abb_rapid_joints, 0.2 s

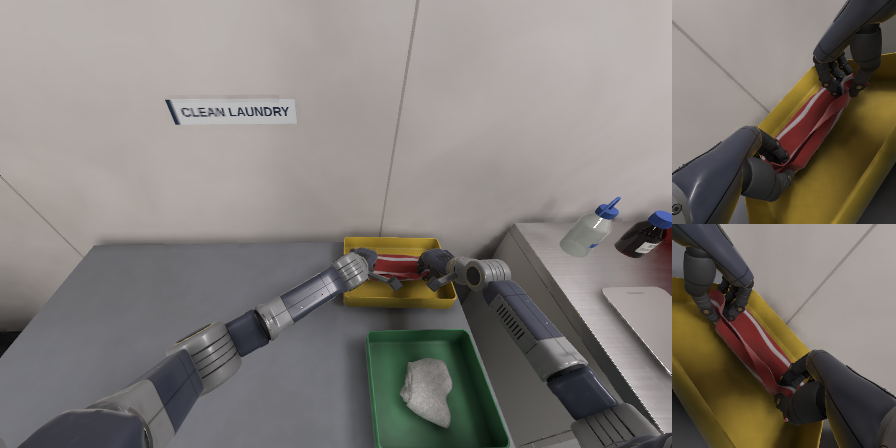R joints 61 42 -79 74 50 -41 -12, 585 -265 37, 14 5 -99, 94 31 14, 1, tips 16 43 122, 21 59 125, 4 58 125, -13 54 122, -28 55 109. L joints -4 44 -60 58 9 -47 42, 588 -93 37, 13 -5 -99, -92 36 -14, 0, tips 17 -42 123, 22 -57 125, 4 -57 125, -13 -53 122, -28 -55 109. Torso joints 642. Base. Head 0 44. Camera 116 -2 707, 72 0 -70, 0 -100 0
T_ROB_R: MoveAbsJ [60.5,42.0,-78.9,74.0,49.8,-40.6,-12.1], vmax, fine, tool0;
T_ROB_R: g_MoveTo 0.6;
T_ROB_R: Set_thumb [16.5,42.8,122.4];
T_ROB_R: Set_index [20.8,58.6,125.4];
T_ROB_R: Set_middle [3.9,58.3,125.1];
T_ROB_R: Set_ring [-13.0,53.8,122.1];
T_ROB_R: Set_little [-27.7,54.8,109.5];
T_ROB_L: MoveAbsJ [-3.6,43.9,-60.2,58.0,8.7,-47.4,42.0], vmax, fine, tool0;
T_ROB_L: g_MoveTo 0.1;
T_ROB_L: Set_thumb [17.1,-42.0,122.5];
T_ROB_L: Set_index [21.6,-56.8,124.9];
T_ROB_L: Set_middle [3.5,-57.2,124.6];
T_ROB_L: Set_ring [-12.7,-52.8,122.0];
T_ROB_L: Set_little [-28.0,-55.0,109.3];
Set_torso [641.5];
Set_base [0.0,0.0,0.0];
Set_head [-0.1,43.9];

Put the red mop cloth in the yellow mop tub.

T_ROB_R: MoveAbsJ [59.6,41.6,-78.8,71.7,50.5,-39.0,-13.5], vmax, fine, tool0;
T_ROB_R: g_MoveTo 0.0;
T_ROB_R: Set_thumb [16.7,51.0,119.0];
T_ROB_R: Set_index [20.3,49.5,122.2];
T_ROB_R: Set_middle [4.3,54.9,123.7];
T_ROB_R: Set_ring [-12.8,53.9,121.8];
T_ROB_R: Set_little [-27.6,54.7,109.5];
T_ROB_L: MoveAbsJ [-4.4,43.7,-60.1,55.5,8.4,-45.3,42.2], vmax, fine, tool0;
T_ROB_L: g_MoveTo 0.0;
T_ROB_L: Set_thumb [17.0,-51.1,119.1];
T_ROB_L: Set_index [20.9,-49.2,122.0];
T_ROB_L: Set_middle [3.9,-55.4,123.6];
T_ROB_L: Set_ring [-12.7,-52.7,122.0];
